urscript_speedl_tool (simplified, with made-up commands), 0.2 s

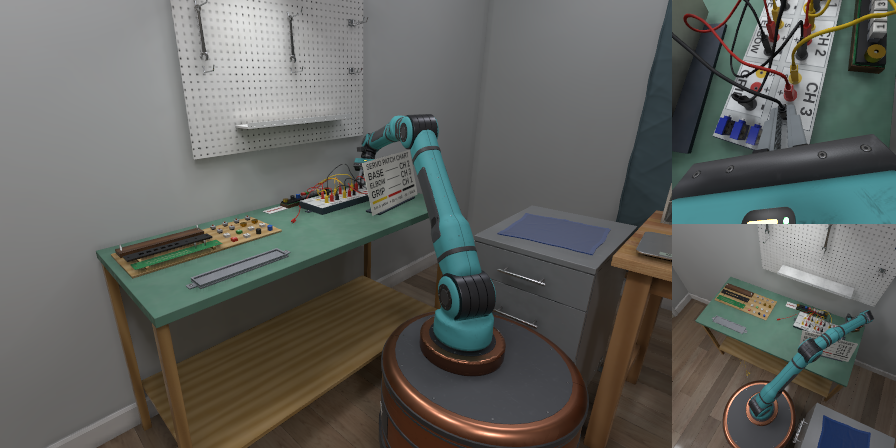R 113 446 1809, -26 73 -64, -93 -1 37, 10. Base. Camera 1252, -1 34 94, 100 2 0

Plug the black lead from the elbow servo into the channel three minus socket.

speedl(in_tool([0.000, 0.000, 0.000, 0.00, 0.00, 0.00]), a=5)
rq_move(255)
set_base([0.000, 0.000, 0.00])
